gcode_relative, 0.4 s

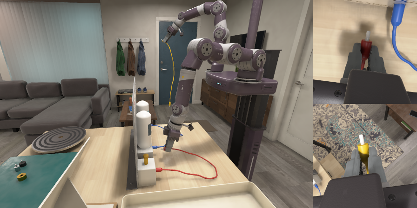R 398 -464 632, 56 -35 -75, -53 -85 0, 15. L 503 286 72, 24 -3 -97, -5 -100 2, 15. Base. Camera 632 938 540, -10 -94 -33, -99 11 -1

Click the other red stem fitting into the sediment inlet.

T1 G91 G1 X0.2 Y-0.3 Z-0.2 A0.0 B0.0 C0.0 S0.0
T2 G91 G1 X9.2 Y-76.4 Z18.3 A-3.4 B0.2 C2.0 S0.1
